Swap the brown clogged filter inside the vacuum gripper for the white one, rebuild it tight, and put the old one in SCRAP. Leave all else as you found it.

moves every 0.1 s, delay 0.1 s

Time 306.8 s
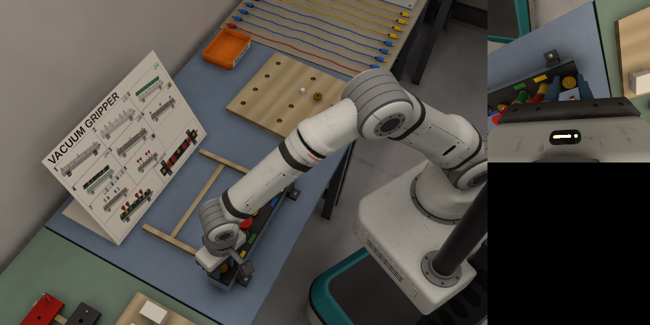C554 R485774375500600500415500447033e553657399

R501500500500558500500
R501500500500558500500
R500499500500557500500
R500499500500557500500
R500500500500558500500
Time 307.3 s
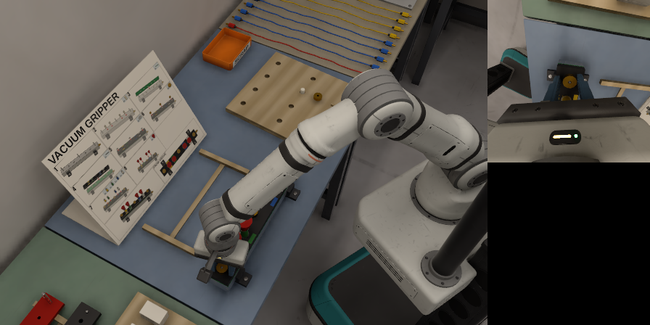C554 R485774375500600500411500546033e553657399

R500500500500558500500
R500500500499558500500
R500500500499557500500
R500500500500557500500
R500500500500558500500
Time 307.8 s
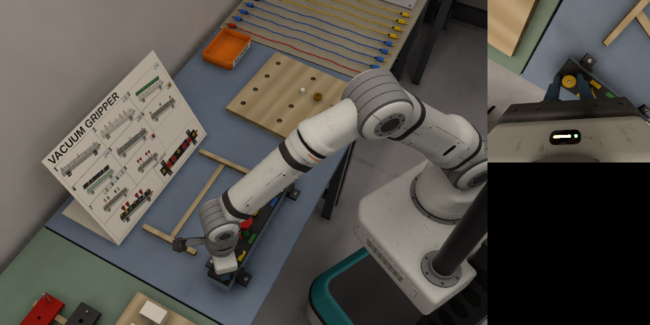C554 R485774375500600500496500600033e553657399

R500500500500558500500
R500499501500557500500
R500500500500557500500
R500500500500558500500
R500500500500558500500
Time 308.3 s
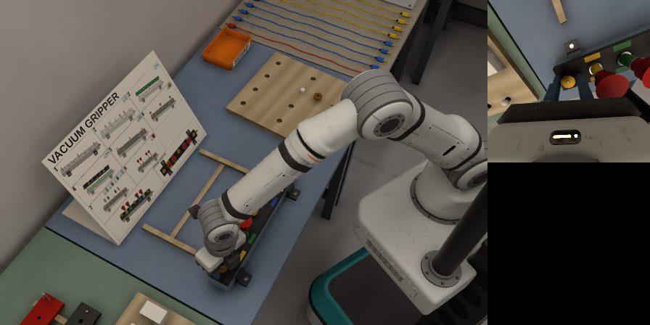C554 R485774375500600500584500554033e553658398

R500499500500558501500
R500499500500557501500
R500500500500557500500
R500500500499545500500
R500500500500523500500
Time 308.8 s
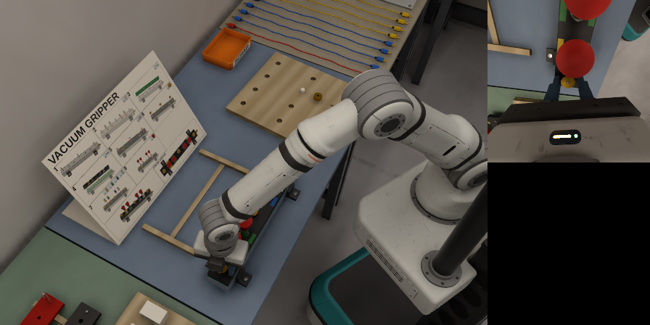C554 R485774375501600500589500455033e553657399

hold
hold
R500500500500500500489
hold
hold
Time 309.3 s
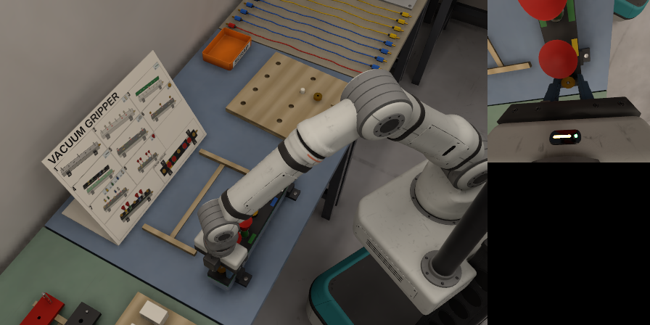C554 R484774375500600500583500445025e553657399

hold
R501500499500487500500
R501500499500465500500
R501500499500448500500
R501500499500443500500
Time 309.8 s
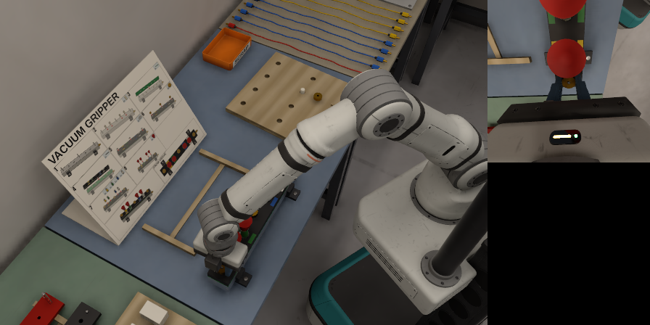C554 R484774375500600500597500474025e553657399

R502500499500442500500
R502500499500441500500
R502500499500441499500
R502500499500442499500
R502500499500442499500
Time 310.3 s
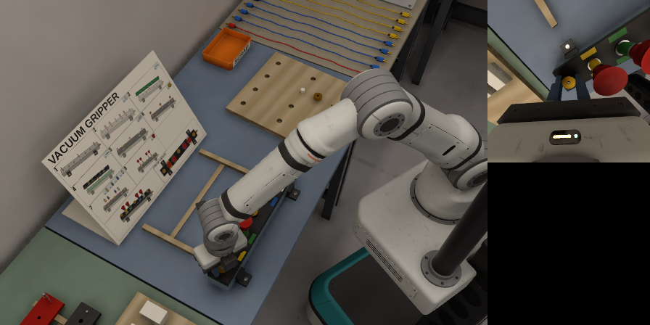C554 R484774375500600500571500570025e553657399

R502500499500441499500
R502500500500441499500
R502500500500442500500
R502500500501442500500
R502500500501441500500
